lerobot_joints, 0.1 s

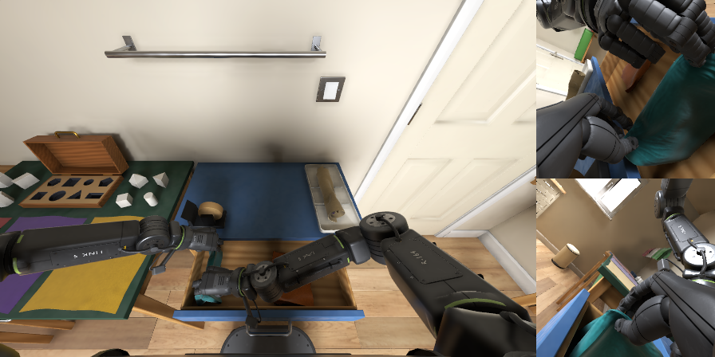R joints 57 16 -113 112 -23 -22 73, 253 179 814, 8 54 -84, 0 84 54, 0, tips 11 33 103, 18 46 104, 5 46 104, -8 36 47, -19 36 43. L joints 76 70 -115 125 -111 22 142, 376 179 811, 31 0 -95, -1 100 0, 0, tips 15 -36 103, 21 -49 105, 3 -45 105, -8 -36 47, -19 -35 43. Torso joints 713. Base. Head 0 46. Camera 133 2 1384, 69 0 -72, 0 -100 0
{"right_j1.pos": 57.1, "right_j2.pos": 16.1, "right_j3.pos": -113.2, "right_j4.pos": 112.4, "right_j5.pos": -23.1, "right_j6.pos": -22.4, "right_j7.pos": 72.6, "right_grip.pos": 0, "right_thumb_x.pos": 11.1, "right_thumb_y.pos": 33.5, "right_thumb_z.pos": 102.6, "right_index_x.pos": 18.3, "right_index_y.pos": 46.3, "right_index_z.pos": 104.3, "right_middle_x.pos": 4.8, "right_middle_y.pos": 46.4, "right_middle_z.pos": 104.1, "right_ring_x.pos": -8.2, "right_ring_y.pos": 35.6, "right_ring_z.pos": 47.4, "right_little_x.pos": -18.6, "right_little_y.pos": 35.5, "right_little_z.pos": 43.0, "left_j1.pos": 76.2, "left_j2.pos": 69.7, "left_j3.pos": -115.2, "left_j4.pos": 124.8, "left_j5.pos": -111.0, "left_j6.pos": 22.3, "left_j7.pos": 142.0, "left_grip.pos": 0, "left_thumb_x.pos": 15.3, "left_thumb_y.pos": -35.6, "left_thumb_z.pos": 102.8, "left_index_x.pos": 20.9, "left_index_y.pos": -49.3, "left_index_z.pos": 105.4, "left_middle_x.pos": 2.8, "left_middle_y.pos": -45.3, "left_middle_z.pos": 104.8, "left_ring_x.pos": -8.5, "left_ring_y.pos": -36.1, "left_ring_z.pos": 47.3, "left_little_x.pos": -18.6, "left_little_y.pos": -34.8, "left_little_z.pos": 42.8, "t1.pos": 712.7, "forward.pos": 0.0, "left.pos": 0.0, "turn_left.pos": 0.0, "pan.pos": 0.0, "tilt.pos": 46.0}

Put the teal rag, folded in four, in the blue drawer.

{"right_j1.pos": 51.8, "right_j2.pos": 19.2, "right_j3.pos": -110.8, "right_j4.pos": 110.4, "right_j5.pos": -28.6, "right_j6.pos": -18.3, "right_j7.pos": 72.2, "right_grip.pos": 0, "right_thumb_x.pos": 15.2, "right_thumb_y.pos": 54.3, "right_thumb_z.pos": 92.5, "right_index_x.pos": 17.0, "right_index_y.pos": 35.2, "right_index_z.pos": 99.4, "right_middle_x.pos": 4.3, "right_middle_y.pos": 36.1, "right_middle_z.pos": 98.5, "right_ring_x.pos": -8.2, "right_ring_y.pos": 35.3, "right_ring_z.pos": 47.8, "right_little_x.pos": -18.2, "right_little_y.pos": 34.8, "right_little_z.pos": 43.5, "left_j1.pos": 72.4, "left_j2.pos": 66.9, "left_j3.pos": -113.6, "left_j4.pos": 123.1, "left_j5.pos": -117.2, "left_j6.pos": 21.4, "left_j7.pos": 147.3, "left_grip.pos": 0, "left_thumb_x.pos": 16.1, "left_thumb_y.pos": -55.0, "left_thumb_z.pos": 93.2, "left_index_x.pos": 17.9, "left_index_y.pos": -36.7, "left_index_z.pos": 100.1, "left_middle_x.pos": 4.1, "left_middle_y.pos": -34.2, "left_middle_z.pos": 98.3, "left_ring_x.pos": -8.5, "left_ring_y.pos": -35.6, "left_ring_z.pos": 47.8, "left_little_x.pos": -18.3, "left_little_y.pos": -34.9, "left_little_z.pos": 42.7, "t1.pos": 712.7, "forward.pos": -0.2, "left.pos": 0.0, "turn_left.pos": 0.0, "pan.pos": 0.0, "tilt.pos": 46.0}
